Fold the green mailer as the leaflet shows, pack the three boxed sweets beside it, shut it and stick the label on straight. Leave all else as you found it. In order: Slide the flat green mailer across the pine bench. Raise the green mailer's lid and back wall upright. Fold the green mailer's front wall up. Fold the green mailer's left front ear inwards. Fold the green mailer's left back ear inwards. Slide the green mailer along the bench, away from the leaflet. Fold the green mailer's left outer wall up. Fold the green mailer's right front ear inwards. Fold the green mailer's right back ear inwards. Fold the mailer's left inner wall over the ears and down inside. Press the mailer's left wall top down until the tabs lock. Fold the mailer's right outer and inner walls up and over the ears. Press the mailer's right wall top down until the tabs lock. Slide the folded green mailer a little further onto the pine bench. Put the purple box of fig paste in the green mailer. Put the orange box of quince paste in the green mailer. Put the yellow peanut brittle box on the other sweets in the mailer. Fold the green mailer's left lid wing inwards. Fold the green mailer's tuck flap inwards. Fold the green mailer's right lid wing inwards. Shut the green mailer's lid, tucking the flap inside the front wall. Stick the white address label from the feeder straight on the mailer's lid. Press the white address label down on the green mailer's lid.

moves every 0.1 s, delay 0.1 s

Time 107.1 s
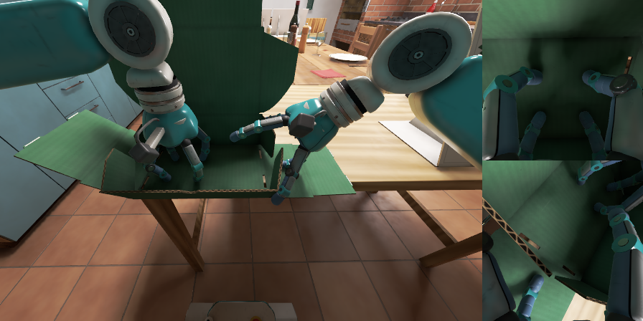C542 R511550308436576512502485599126t500403606i572500624m500595609r456500621e594535254 L471557306500600500430500429066t500539623i539500623m500460623r460500623e403507282 E500543

Rm500497502
Rt500502502m500496504r493500500 L499507499
Rt500509508m500498502
hold
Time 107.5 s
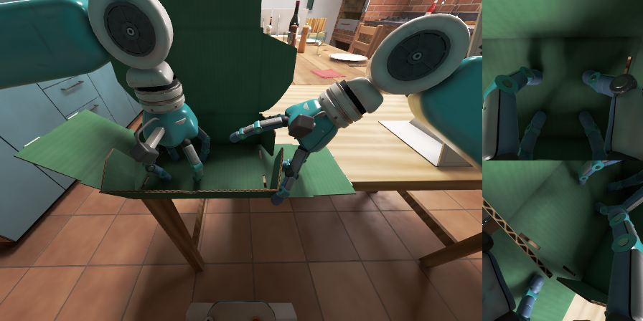C542 R511551308436576512502485599126t500404607i572500624m500594610r456500620e594535254 L471557306500600500430500429066t500539623i539500623m500460623r460500623e403507282 E500543

Rt500509507m500495504r494500500
Rt500509507m500494505
Rt500510507r495500500
Rt500510507m500495504r496500501 Li508500502
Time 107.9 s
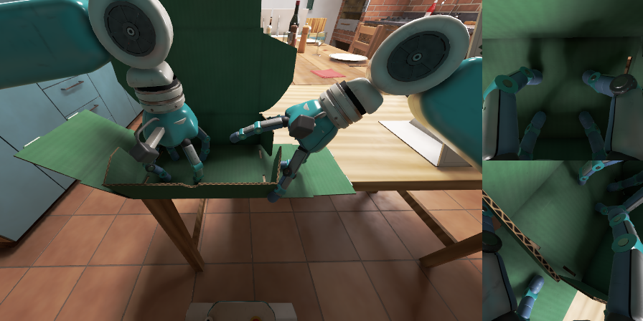C542 R511551308436576512501485599126t500412614i572500624m500594610r457500619e594535254 L471557306500600500430500429066t500539623i539500623m500460623r460500623e403507282 E500543

Rt500510506m500497502r497500501
hold
Lr499500501
hold
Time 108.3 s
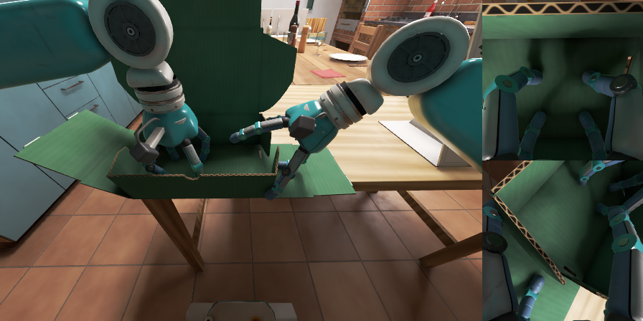C542 R511551308436576512501486599126t500417618i572500624m500594610r457500619e594535254 L471557306500600500430500429066t500539623i539500623m500460623r460500623e403507282 E500543

hold
L499501499
L499495499
Rm500499501r498500501 L500487499r499500500
Rm500498502 L498478500501500499500i499500499r501500499
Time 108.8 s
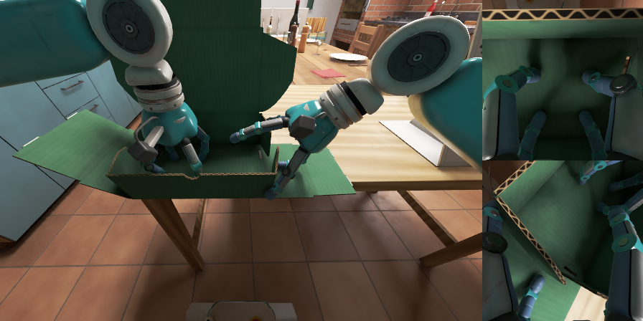C542 R511551307436576511501486599126t500418618i572500624m500593611r458500619e594535254 L471556306500600500430500429066t500539623i544500625m500460623r459500624e403506282 E500543

Rm500497502r496500501 L490467502502499493500i495500498
Rt500505502r495500501 L480458505503498486500i494500498
Rt500505503m500499501r493500500 L473456504504497483500i496500499
Rm500498501 L469458502504496482500
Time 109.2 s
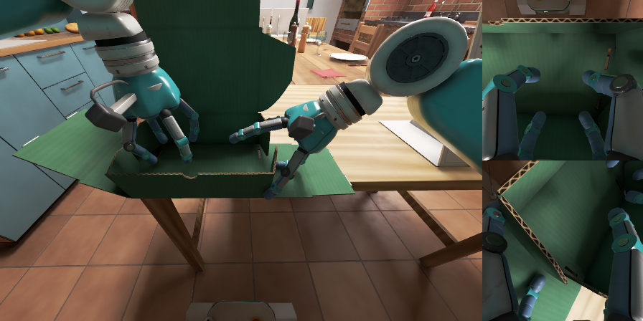C542 R511551307436576511501486599126t500419619i572500624m500593611r459500619e594535254 L467543307510599503432509428066t500539623i542500623m500460623r460500623e395502280 E500543

L465463499504496482500
L462468497504496482500
L459473493504496483500
L456479490504496483500
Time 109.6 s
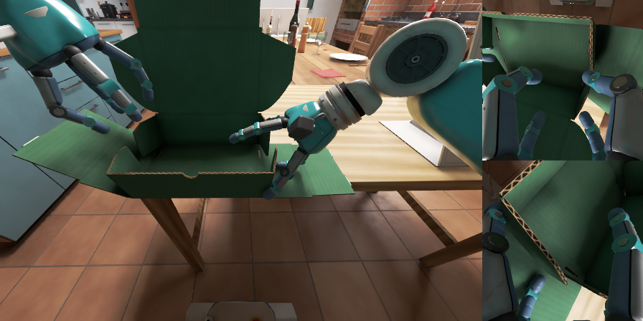C542 R511551307435576511501486599126t500419619i572500624m500593611r459500619e594535253 L452526307536592511442532425066t500539623i540500623m500460623r460500623e374497265 E500543

L454487487504496482500
L454495485503496482500
L457503483503496483500
L461510482503495483500
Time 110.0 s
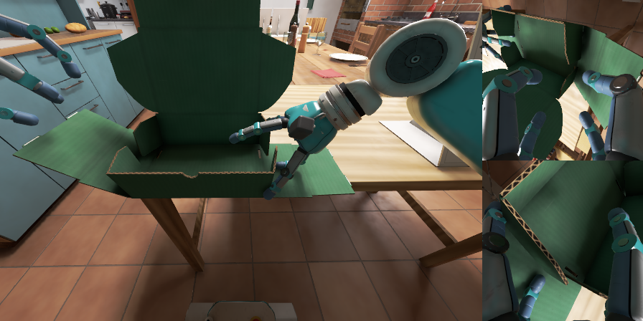C542 R511551307435576511501486599126t500419619i572500624m500593611r459500619e594535254 L433520302558579520458550424066t500539623i540500623m500460623r460500623e358492237 E500543

L466517480504495483500
L470524480504495483500
L478529480504495483500
L486533481504496483500e523534460
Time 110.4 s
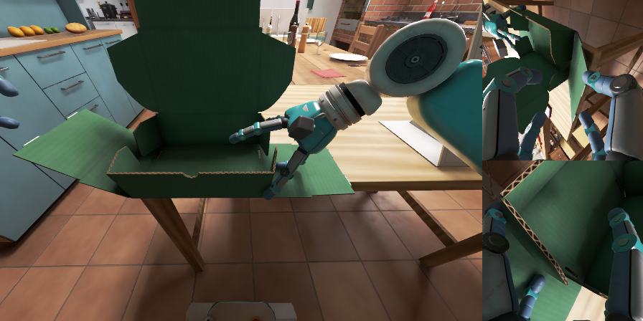C542 R511551307435575511501486599126t500419620i572500624m500593611r459500619e594535254 L418526293575560529478563425066t500539623i540500623m500460623r460500623e358499209 E500543

L495536483504496483500e527535469
L503538486504496482500
L511538488505496482500
L517538490505497483500
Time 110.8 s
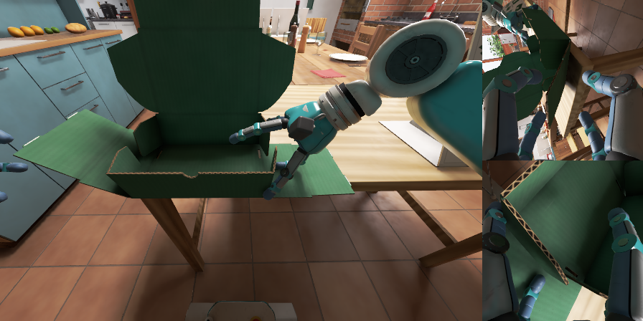C542 R511551307435576511501486599126t500419620i572500624m500593611r459500619e594535254 L415542286585536538502571429066t500539623i540500623m500460623r460500623e370515194 E500543

L523538491505497483500
L528537494505496483500
L532537496505496483500
L534535498505497484500
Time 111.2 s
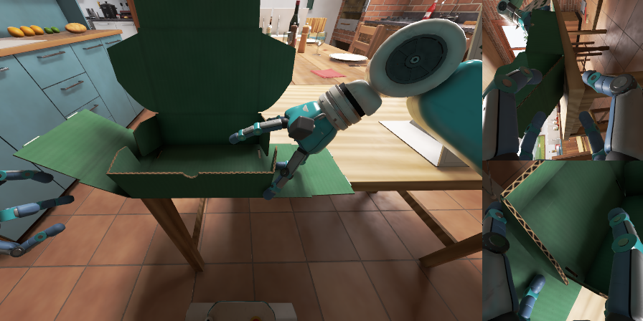C542 R511551307435576511501486599126t500420620i572500624m500593611r459500619e594535254 L425558282589509545525573436066t500539623i540500623m500460623r460500623e388531191 E500543

L526518504503498490500
L513498510500500498500
L502484508497504506500
L496476502495506511500e469484498
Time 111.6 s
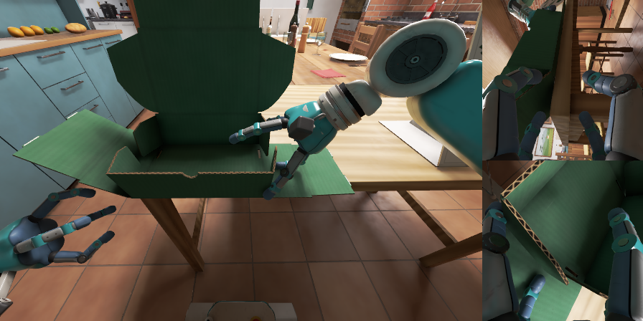C542 R511551307435576511501486599126t500420620i572500624m500593611r459500619e594535254 L436565284588495547536571439066t500539623i540500623m500460623r460500623e398537195 E500543

L495475499495508514500
L497477500498509514500
L498479502501510513500
L498482503502511513500
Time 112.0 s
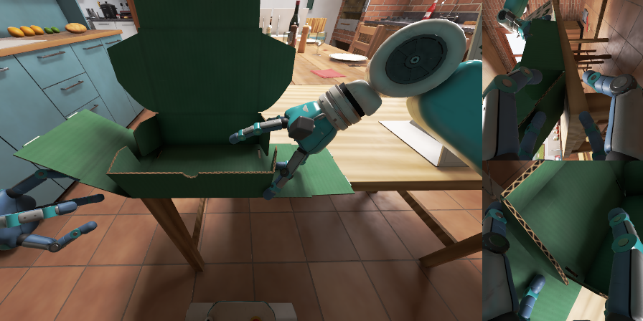C542 R511551307435576511501486599126t500420620i572500624m500593611r459500619e594535254 L435557284592513537517572433066t500539623i540500623m500460623r460500623e386531195 E500543

L499483503503512513500
L500483505504512512500
L503483509505512511500
L506483514505513510500m500500501
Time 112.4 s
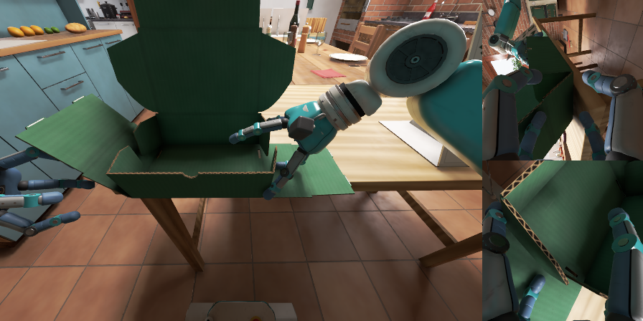C542 R511551307435576511501486599126t500420620i572500624m500593611r459500619e594535254 L434550286593530521490576435065t500539623i540500623m500460623r460500623e376525204 E500543

L509482517504512509500
L511482519502511508500
L515483518497506506500
L519483518492500505500
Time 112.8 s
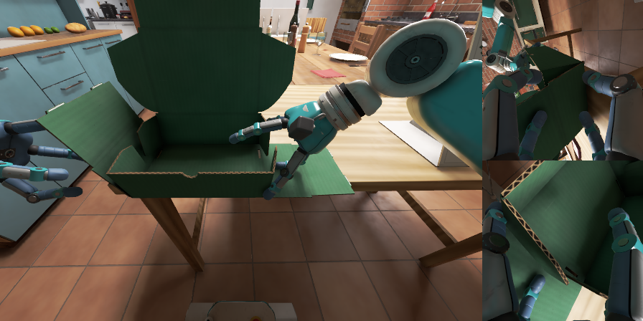C542 R511551307435576511501486599126t500420620i572500624m500593611r459500619e594535253 L438543293591542506469576443064t500539623i540500623m500462623r460500623e371521220 E500543

L522486516491496506500m500498500
L524489514491495509500
L523494511493494512500m500497500
L521498508495494514500
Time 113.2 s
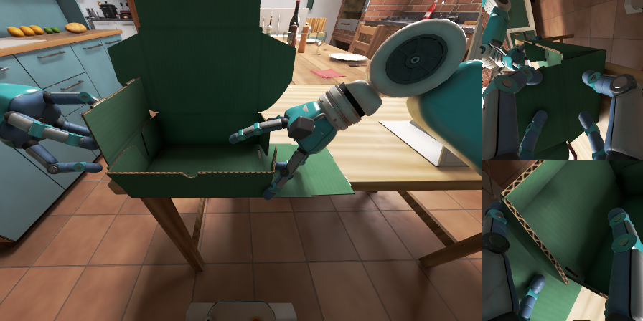C542 R511551307435576511502486599126t500420620i572500624m500593611r459500619e594535253 L448537301584554503463563432064t500539623i540500623m500461623r460500623e371517236 E500543

L515502504498496516500m500499500
L510504502500498517500
L506505502501498518500m500501500
L505505502501498518500i500500501
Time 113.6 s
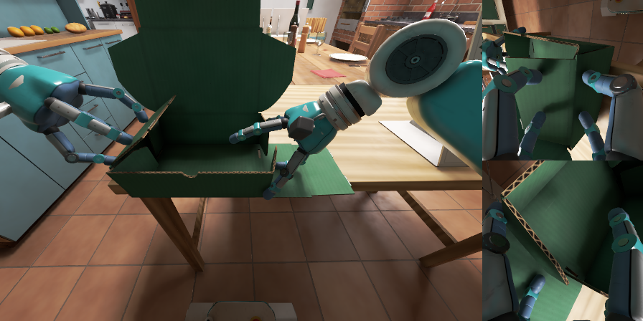C542 R511551307435576511502486599126t500420620i572500624m500593611r459500619e594535253 L453538303569572505452551428066t500539623i540500623m500460623r460500623e372512247 E500543

L505505501501499518500
L504505500500499517500i498500501
L503504500500499511500
Li498500501
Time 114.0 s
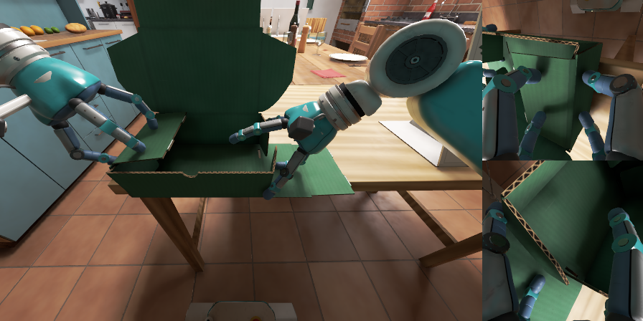C542 R511551307435575511502486599126t500420620i572500624m500592611r459500619e594535253 L455540303550587507442538428066t500539623i541500623m500460623r460500623e374509255 E500543

hold
Li498500500
L500502500501500501500t500497500i495500500m500504500r503500500
L500504500502500505500t500495500i494500500m500505500r505500500
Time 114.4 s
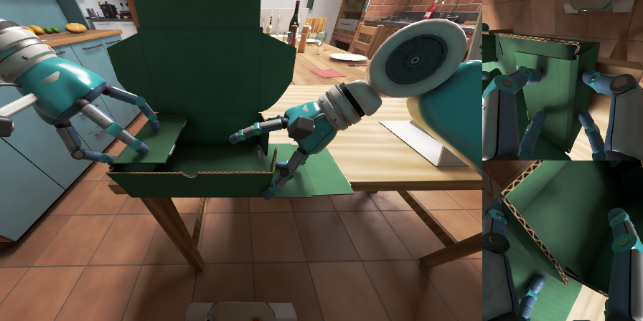C542 R511551307435575511502486599126t500420620i572500624m500592611r459500619e594535253 L455540303548587507442538428066t500539623i541500623m500460623r460500623e374509256 E500543

L501507500503500510500i495500500m500505500
L502509500504499512500t500495500m500505500r505500500
L501510500504499512500t500501500i495500500m500506500r505500500
L501512500504499512500m500506500r505500500
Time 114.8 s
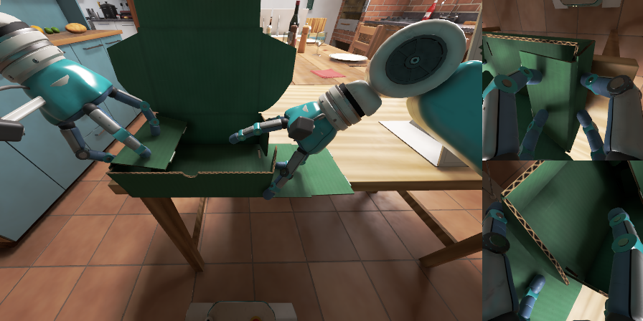C542 R511551307435575512502486599126t500420620i572500624m500592611r459500619e594535254 L455542303538592510438534429057t500535623i540500623m500465623r465500623e376508259 E500543

L501513500504499511500i500500501m500506500r505500500
L500512499504499511500t500496500i495500500m500505499r505500499
L499516499505499512500t500490498i486500499m500513496r513500496
L498521499507499513500t500493499i489500500m500509497r509500497
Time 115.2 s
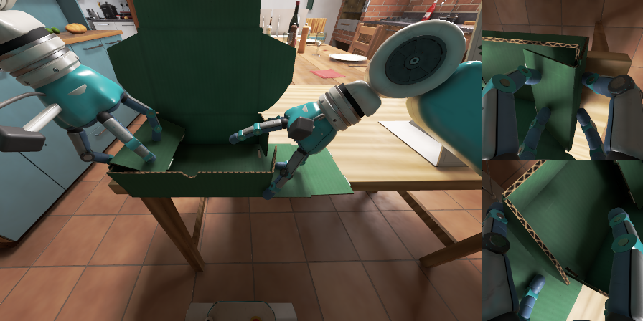C542 R511551307435575512502486599126t500420620i572500624m500592611r459500619e594535254 L455543304525595517435529430054t500537623i541500622m500469623r467500624e379508264 E500543

L497526499510498514500
R500500502 L499500502498500499500t500493498i488500502m500509497r511500496
Rm500498502r498500501 L499500503496501497500t500491498i487500504m500510497r513500496
Rm500498502r499500501 Li486500500r513500496
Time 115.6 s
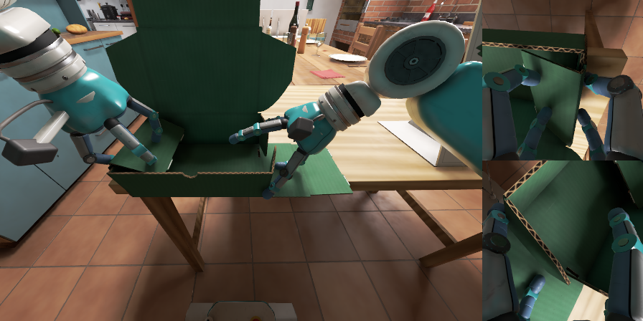C542 R511551307435575511501486599126t500421621i572500624m500592611r459500619e593535254 L455543304519596520435528429049t500536623i540500620m500473622r468500623e380507265 E500543

R500500499 Lt500492498m500508498
Rm500498502r499500501 Lt500490498i488500499r514500496
Rt500493496r498500501 L501503498501501502500t500489497i487500499m500507498r516500495
Rt500490494r497500501 Li485500498m500508497r517500494
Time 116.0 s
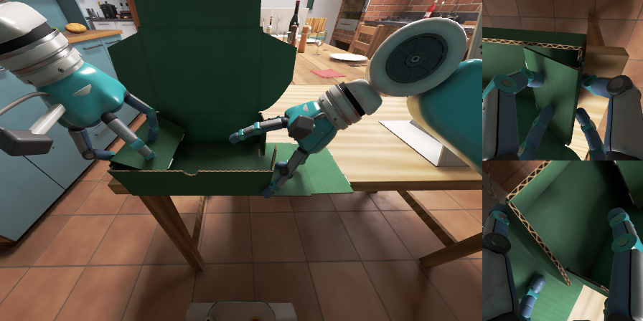C542 R511551307436576511502486599126t500422621i572500624m500592612r459500619e594535254 L455542304519596522435529430043t500534623i537500621m500477621r469500623e381507265 E500543

Rt500490494m500499501r496500501 Lt500488497i483500498m500509497r518500494
Rt500491493r495500501 Lt500487497i482501497m500509497r520501493
Rt500491493m500500499r493500500 Lt500486496i481501496m500510496r521501492
Rt500491492m500502498 Lt500485495i480501495m500511496r522501491
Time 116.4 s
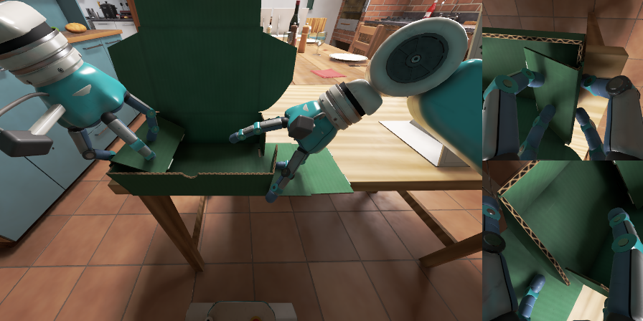C542 R511551307436576512502486599126t500410613i572500624m500592612r459500620e594535254 L455542304519596522435529430041t500533623i536500622m500479621r469500623e381507265 E500543

Rt500492492 Lt500484495i478501494m499512495r524501490
Rm500502498 Lt500483494i477501493m499513494r525501489
Li475501493m499514494r526501489
Lt500482493i474501492m499515493r527501487
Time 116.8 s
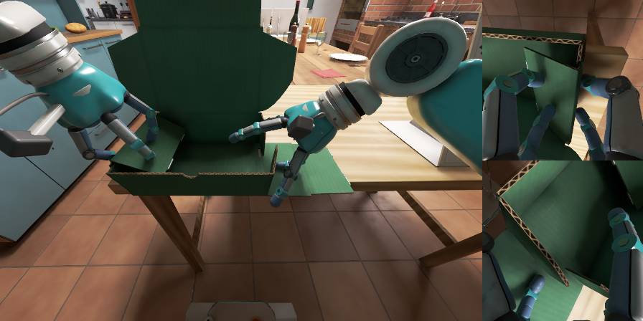C542 R511551307436576512502486599126t500401605i572500624m500593611r458500619e594535254 L455542304519596522435529430041t500533623i536500622m500479621r470500623e381507265 E500543

Lt500481493i473502491m499516492r528501486
Lt500480493i472502491m499517492r529502486
Lt500480492i470502489m499518491r531502484
R502500500 Lt500484495i477501493m499514494r524501490
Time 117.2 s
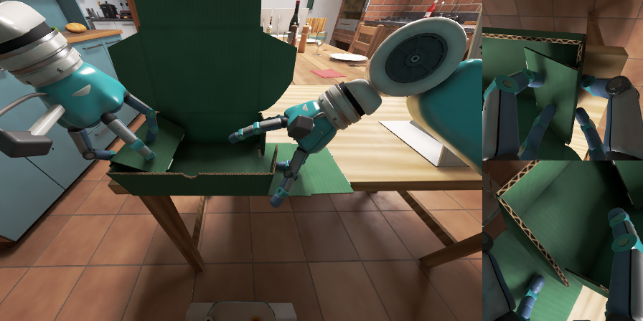C542 R511551307436576512502486599126t500402605i572500624m500594610r458500619e594535254 L455542304519596522435529430040t500533623i536500622m500479620r470500623e381507265 E500543

R509495502499497500500 Lt500495499i492501499m500505499r509501498
R517490505498493500500t500499499m500498502r499500501 Lt500501500i501500500m500499500r499500500
R519490510496488500500r501500501 Lt500501500i502500500m500498500r498500500
R518493513495484499500t500500499r501500501
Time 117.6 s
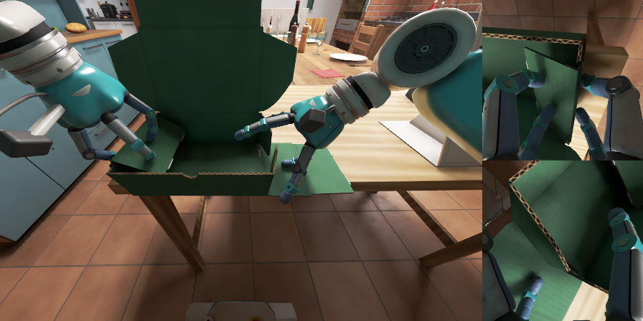C542 R515549309435576505495489599126t500401605i572500624m500593610r455500620e597531258 L455542304519596523435529430042t500535623i536500621m500479620r468500623e381507265 E500543

R516495514495482499500t500501500
R513496514495482499500r498500501
R504497512495484499500t500499499 Li502500502
R495498508496488499500 Lr501500500
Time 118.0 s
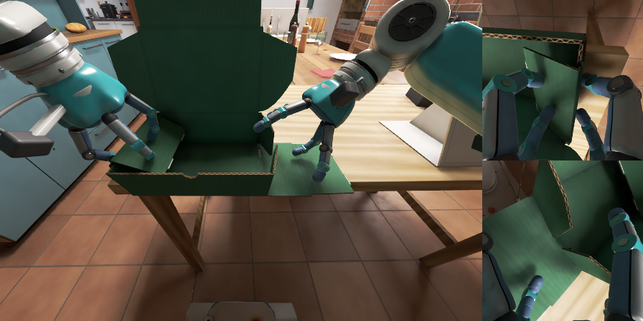C542 R521547314437576485472496596126t500403606i572500624m500592611r455500621e597525267 L456542304518596522435529430044t500535623i536500620m500478620r467500623e381507265 E500543

R488499499499494499500m500501500r498500501 Li503500502
R484500491502501500500 Li503500502
R484501487504508501500r498500501 Lt500498499
R487501487504514501500m500501499r498500501 Li503500502
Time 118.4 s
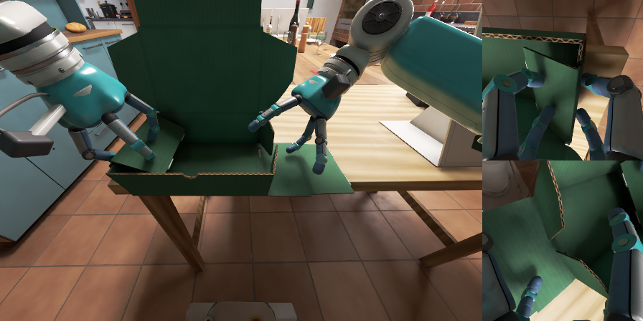C542 R517547314440577477462498593126t500403606i572500624m500593611r452500622e593523271 L456542304518596522434529430044t500535623i537500621m500478620r467500623e381507265 E500543

R487500489505516501500m500502498r498500501 Li503500502
R486500493506517501500r498500501 Lr501500500
R486500495506517502500r498500501
R487500495505516502500r497500500 Lt500497500m500500501
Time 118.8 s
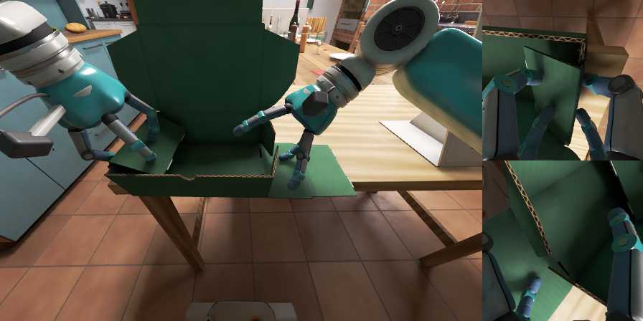C542 R512548311436577498486491599126t500403606i572500624m500598607r450500623e594529263 L456542304518596523434529430045t500536622i539500622m500478620r468500623e381507265 E500543

R491501494503510501500
R495504495r495500500 Li499500500r502500499
R496505497t500499500 Lt500496499
R496507498m500498502r494500500
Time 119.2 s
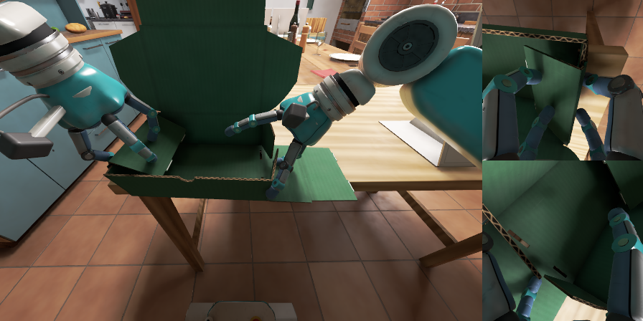C542 R509549309436576511502487599126t500402605i572500624m500598607r451500622e593533257 L455542304518596523434529431045t500536623i540500623m500477620r468500623e381507265 E500543

R496508497t500499499r493500500 Lt500496500i498500500
R497509497 Lt500496500i497500499
Lt500495500r501500500
R497508498500499501500 Li496500499
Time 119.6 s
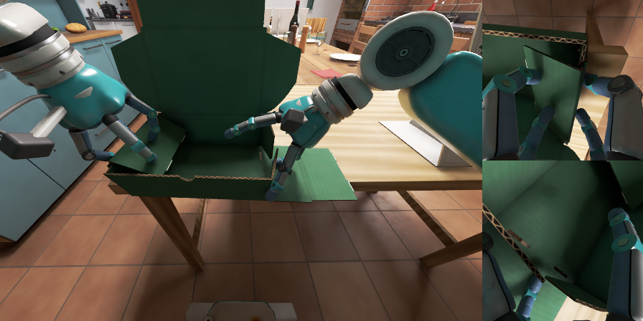C542 R509550309436576512502486599126t500402605i572500624m500600605r454500621e593534257 L455543304518596523434529431045t500535623i540500623m500477620r468500622e381507265 E500543

Rt500500499m500498502r497500501
Li496500499m500501500
Rt500503503m500499501r496500501 Lt500495499i495500499m500502500
Rt500509508m500499501r495500500
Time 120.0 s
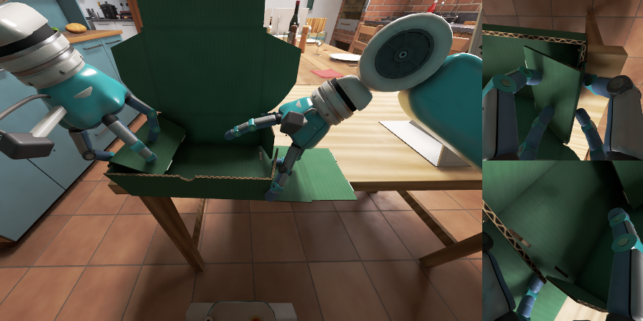C542 R509551309436576512501485599126t500404606i572500624m500600605r457500621e593534257 L455543304518596523434529431045t500535623i540500622m500477620r468500623e381507266 E500543

Rr493500500 Li495500499
Rt500508506m500498502
Rt500506505m500496504r493500500 Li495500499
R497505499 Li495500499
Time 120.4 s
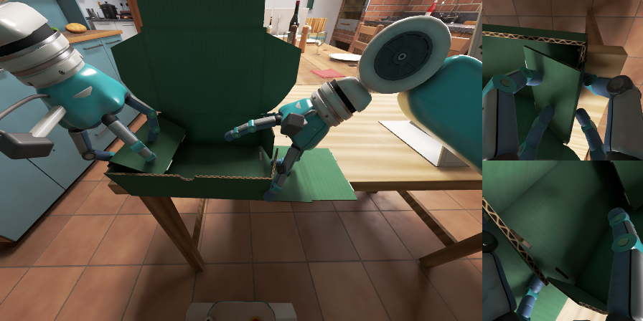C542 R509551309436576512501485599126t500406609i572500624m500601603r458500620e593534257 L455542304518596523434529431044t500535623i539500622m500477621r468500623e381507266 E500543

Rt500505504 Lm500503500
Rr494500500 Li495500500r501500501
Li495500500
Li495500500
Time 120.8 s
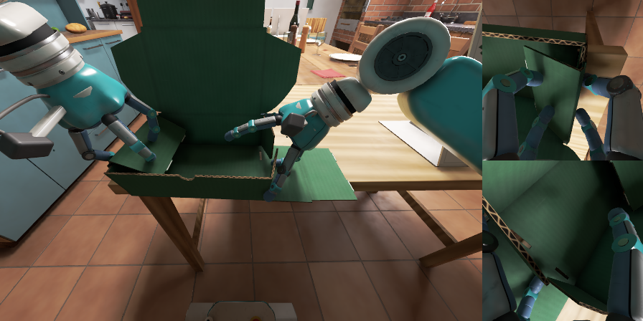C542 R509551309436576512501485599126t500405609i572500624m500601604r458500619e593534256 L455542304518596523434529431044t500535623i538500622m500477621r468500624e381507265 E500543

hold
Lt500495498m500503499
Lr501500499
R497504499499501499500 Lt500494498
R497502499499501495500
R497500499499501491500 Lt500494499
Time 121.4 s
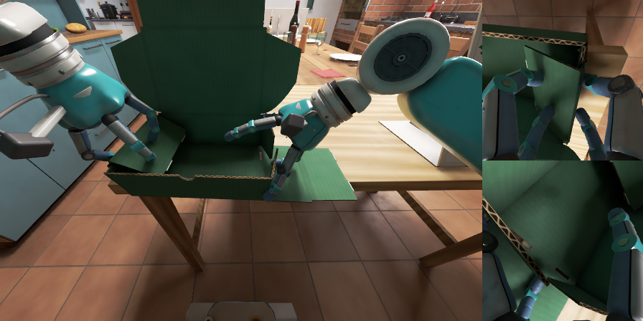C542 R509551309437577512501486599126t500406609i572500624m500601604r458500619e592533257 L455542304518596523434529431044t500535622i538500622m500477621r468500623e381507265 E500543

R496499499499502488500r500500501
R496500499500502487500r503500502 Lm500503499
R496499497500503491500r503500502
R496499495500503496500r500500501 Lm500503499
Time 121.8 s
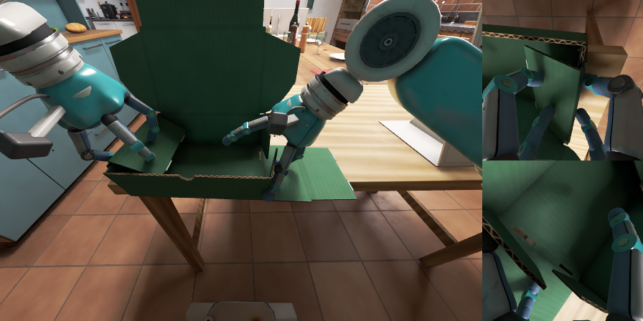C542 R509551309450586513501486599126t500406609i572500624m500601604r456500620e590531262 L455542304518596523434529431044t500535622i537500622m500477621r468500623e381507265 E500543

R496500494500502499500t500504503r497500501
R496500494500502500500r496500501 Lt500493499
R496500495 Li497500500m500503499
hold
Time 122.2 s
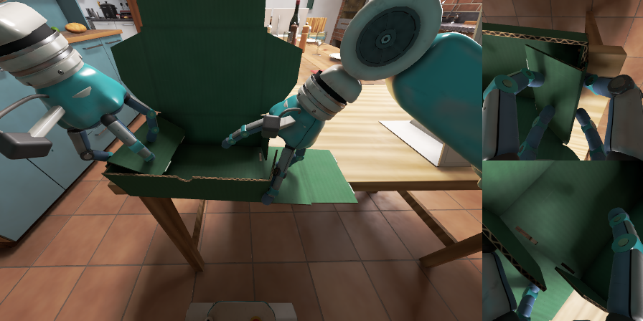C542 R509551307453587514504486599126t500407610i572500624m500601603r455500622e589532262 L455543304517596523433528431044t500535622i536500622m500478620r468500623e381507265 E500543

Rr496500501 Lt500492499
Rr495500500 Li498500500
Rt500497498m500498502r493500500
Rt500496496
Lt500491499
Rr493500500 Li499500500
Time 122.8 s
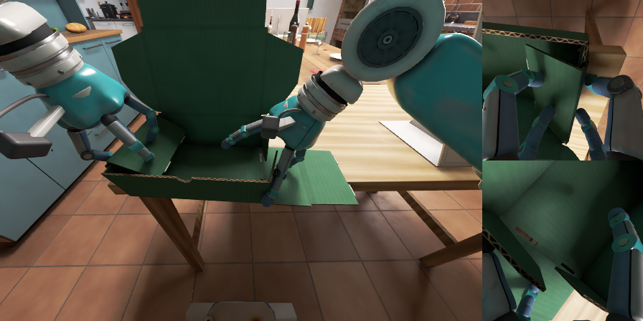C542 R509551307453587515505486599126t500404607i572500624m500601603r453500622e589532261 L455543304517596522433528431044t500535623i537500622m500477620r468500623e381507265 E500543

Rt500500499 Lt500491498
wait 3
Lt500491498i499500500
Li500500499
Li500500499
Li501500500
hold
R498500497t500501502m500497503r496500501 Lt500491498r499500500
R501498497t500502503r495500501 Lr499500500
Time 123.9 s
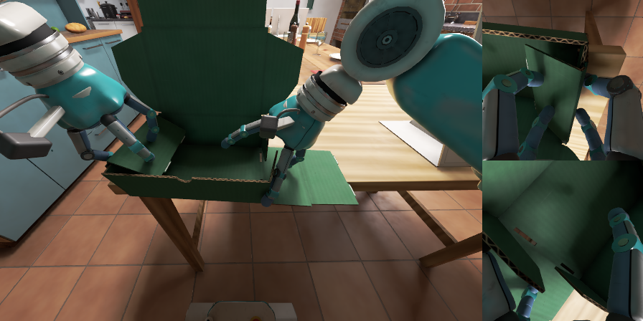C542 R509551307453587515506486599126t500404607i572500624m500601603r453500622e589532261 L455543304517596523433528431044t500535623i538500622m500477620r468500623e381507265 E500543

R505495497t500503504 Lt500490497r499500500
R508494498498499501500t500503504m500497503r494500501 Li498500500r501500500
R509494498495499502500t500501502m500496503r494500501 Lt500491498r501500500
R505496500492499502500t500499499r497500501 Li497500500m500505499
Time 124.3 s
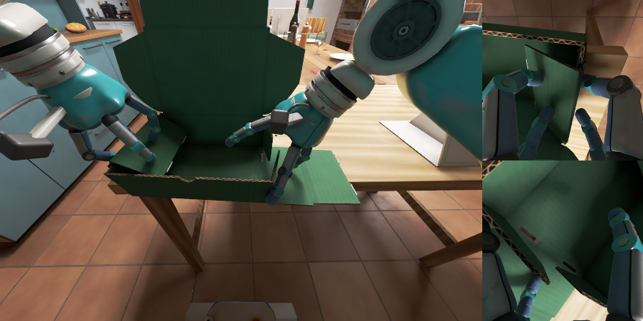C542 R512550306452587512505489599126t500407611i572500624m500599606r448500623e591531261 L456543304518596523434529431043t500533622i538500622m500476620r468500623e381507265 E500543

R499499501490499502500t500497496m500499501r499500500 L500502499t500493498
R494500500t500496496m500502499r501500500 Li496500500
R491500499498500500500t500497496m500502498 Lm500506499
R492502499t500498498r501500500 Lt500494499i495500500
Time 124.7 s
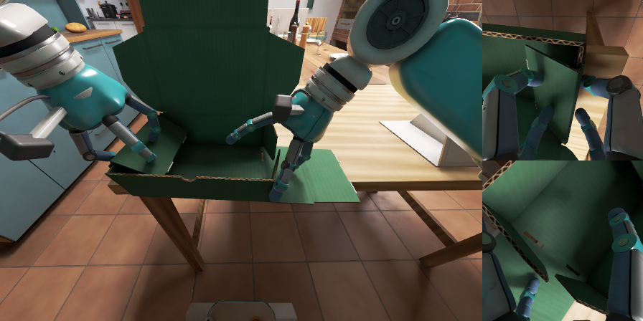C542 R510550306450587503505500600126t500403607i572500624m500601604r446500623e589531263 L456543304518596523434529431043t500533622i537500622m500477621r468500623e381507265 E500543

R492503499m500499500 Lt500494499
Rm500502498r501500500 Lt500494499
R495502497 Lt500494499i496500499m500505498
Rt500502501m500501499r499500500 Li496500499
